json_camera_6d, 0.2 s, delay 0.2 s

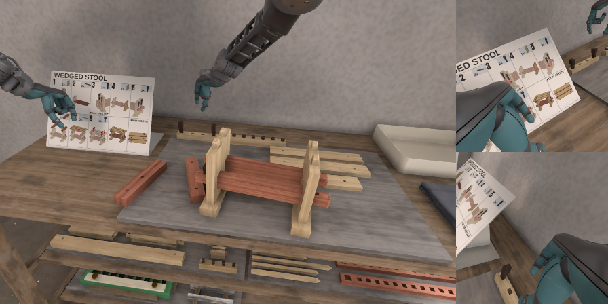R -104 -178 957, -24 80 56, -46 -60 65, 21, tips 15 22 124, 15 72 125, 6 44 74, -10 40 66. L -519 -101 822, 24 86 45, -26 50 -83, 22, tips 16 -21 124, 15 -72 125, 7 -43 74, -10 -40 66. Base. Camera 544, 4 -85 -52
{"right": {"position": [-0.104, -0.178, 0.957], "rotation": [-0.854, 0.106, -0.510, -0.465, -0.597, 0.654], "gripper": 0.021, "thumb": [0.015, 0.022, 0.124], "index": [0.015, 0.072, 0.125], "middle": [0.006, 0.044, 0.074], "ring": [-0.010, 0.040, 0.066]}, "left": {"position": [-0.519, -0.101, 0.822], "rotation": [0.937, -0.080, -0.339, -0.257, 0.501, -0.826], "gripper": 0.022, "thumb": [0.016, -0.021, 0.124], "index": [0.015, -0.072, 0.125], "middle": [0.007, -0.043, 0.074], "ring": [-0.010, -0.040, 0.066]}, "base": [0.000, 0.000, 0.000]}

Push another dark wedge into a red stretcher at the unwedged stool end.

{"right": {"position": [-0.087, -0.164, 0.981], "rotation": [-0.952, -0.043, -0.302, -0.222, -0.581, 0.783], "gripper": 0.022, "thumb": [0.015, 0.021, 0.124], "index": [0.015, 0.073, 0.125], "middle": [0.006, 0.044, 0.074], "ring": [-0.010, 0.040, 0.066]}, "left": {"position": [-0.520, -0.101, 0.822], "rotation": [0.937, -0.080, -0.339, -0.256, 0.500, -0.827], "gripper": 0.022, "thumb": [0.015, -0.021, 0.124], "index": [0.015, -0.072, 0.125], "middle": [0.007, -0.043, 0.074], "ring": [-0.010, -0.040, 0.066]}, "base": [0.000, 0.000, 0.000]}
